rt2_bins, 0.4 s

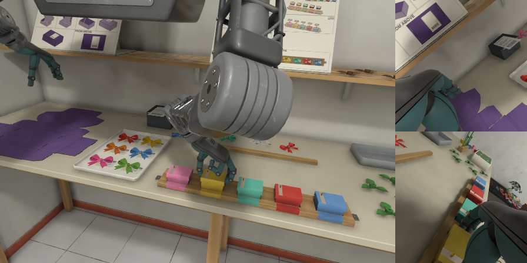R 108 -199 51, 2 1 -100, 14 -99 -1, 65, tips 16 7 124, 24 88 125, 7 88 126, -11 43 56. L 145 475 248, 1 -1 -100, -100 2 -1, 96, tips 15 12 123, 21 -106 124, 4 -106 125, -13 -107 122. Base. Camera -491 -363 476, 85 32 -41, 37 -93 5

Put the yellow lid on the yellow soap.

0 128 128 123 128 128 128 134 127 121 129 129 131 128 128 132 129 128 128 128 128 128 128 128 128 128 0 128 128 128 128 128 128 128 128 128 128 128 128 128 128 128
